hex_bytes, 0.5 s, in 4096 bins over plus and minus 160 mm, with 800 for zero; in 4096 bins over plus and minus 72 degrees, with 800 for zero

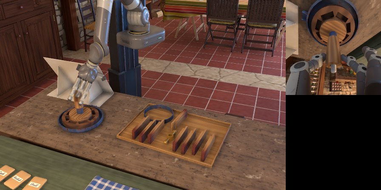R -375 764 1423, -49 87 -5, 4 -3 -100, 41, tips 0 -33 175, 30 95 176, 0 31 178, -30 94 176. Base. Camera 957, -1 49 87, 100 2 0

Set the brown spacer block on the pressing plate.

7F77FB7F6800800800A198006648598008727CE800A318A38008737D6800800800
